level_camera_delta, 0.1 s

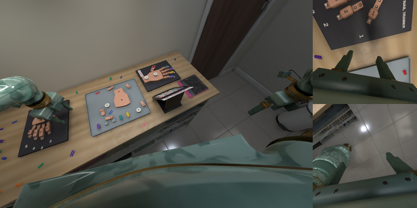R 477 416 206, 0 100 0, 98 0 21, 110. L -454 480 209, -1 100 0, 11 0 99, 63. Base. Camera 548, 0 87 49, 100 0 0

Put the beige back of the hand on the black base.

R500500500500500500500 L551500544500442500500 B500500500
